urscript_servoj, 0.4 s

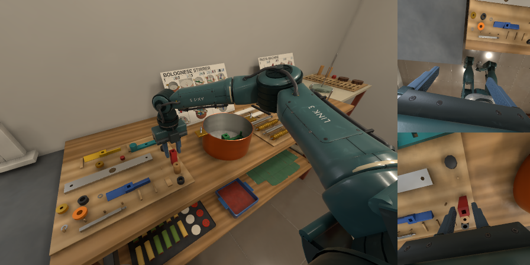R joints 101 22 -112 77 -76 76 43, 539 -119 74, 0 -1 -100, 13 -99 1, 36. L joints 130 64 -89 124 -53 109 -113, 291 248 310, 0 0 -100, 0 -100 0, 110. Torso joints 333. Base. Head -24 36. Camera 109 -36 477, 74 -33 -59, -41 -91 0
servoj([1.7560, 0.3908, -1.9565, 1.3401, -1.3291, 1.3188, 0.7550]) # right
rq_move(171) # right
servoj([2.2767, 1.1182, -1.5573, 2.1708, -0.9231, 1.9066, -1.9733]) # left
rq_move(0) # left
set_torso([0.333])
set_base([0.000, 0.000, 0.0000])
set_head([-0.4189, 0.6299])

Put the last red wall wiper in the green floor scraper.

servoj([1.7602, 0.3846, -1.9890, 1.3414, -1.3170, 1.2888, 0.7538]) # right
set_base([0.000, 0.000, -0.0001])
set_head([-0.4208, 0.6299])
